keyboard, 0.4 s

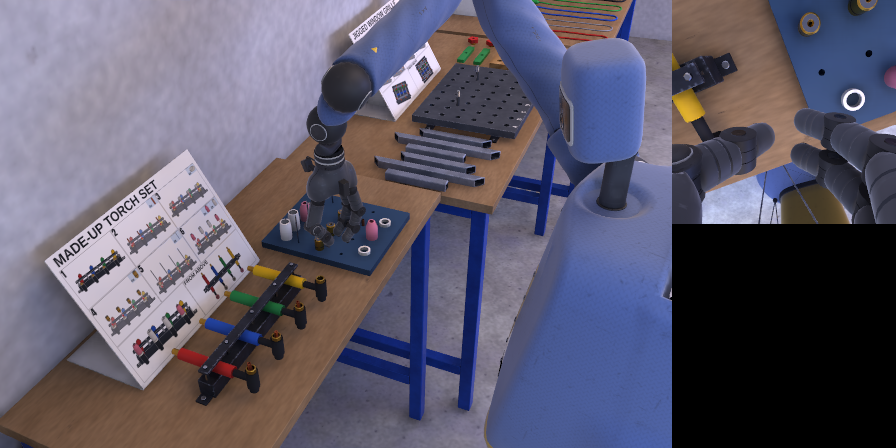R -46 894 1220, 1 100 2, 78 -2 62, 14, tips 0 -19 176, 15 17 178, -15 17 178. Base. Camera 998, -3 58 81, 100 5 0

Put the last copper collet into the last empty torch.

> d32 f13 w82 k1 e12 j1
